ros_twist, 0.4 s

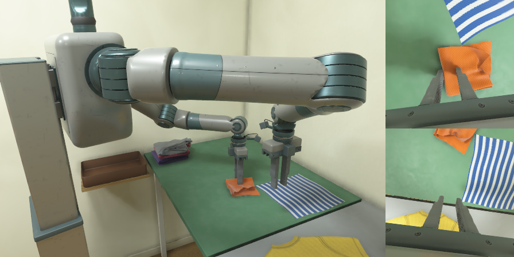R 561 -305 922, 0 0 -100, 98 -17 0, 31. L 616 -47 795, -4 -9 -100, -47 -88 10, 32. Base. Camera -124 -812 1414, 51 79 -33, 83 -55 -3

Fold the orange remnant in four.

right_twist: {linear: {x: 0.000, y: 0.000, z: 0.000}, angular: {x: 0.00, y: 0.00, z: 0.00}}
right_gripper: {position: 0.031}
left_twist: {linear: {x: -0.002, y: -0.006, z: 0.001}, angular: {x: -0.05, y: 0.04, z: 0.00}}
left_gripper: {position: 0.024}
cmd_vel: {linear: {x: 0.000, y: 0.000}, angular: {z: 0.000}}
